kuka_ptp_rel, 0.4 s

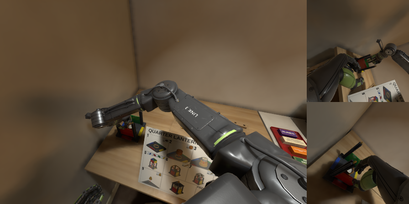R joints 85 4 -113 72 58 -93 119, 547 -76 125, -5 -16 -99, 69 -71 8, 21, tips 15 29 124, 24 65 126, 6 65 125, -10 41 64, -21 39 59. L joints -48 11 -4 124 118 -22 -13, 273 100 151, 42 -90 8, -88 -39 26, 26, tips 15 -27 124, 21 -67 125, 4 -67 126, -12 -68 122, -27 -70 109. Torso joints 466. Base. Camera 96 -37 682, 67 -34 -66, -45 -89 0

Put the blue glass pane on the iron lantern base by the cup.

R: PTP_REL {A1 8.09, A2 4.49, A3 3.88, A4 7.26, A5 4.67, A6 -5.40, A7 -2.59}
R: GRIP(20.9)
R: SET_ring({ring_x 0.1, ring_y -1.2, ring_z 1.8})
L: PTP_REL {A1 0.03, A2 -0.01, A3 -0.04, A4 0.02, A5 -0.14, A6 0.05, A7 0.11}
L: GRIP(25.5)
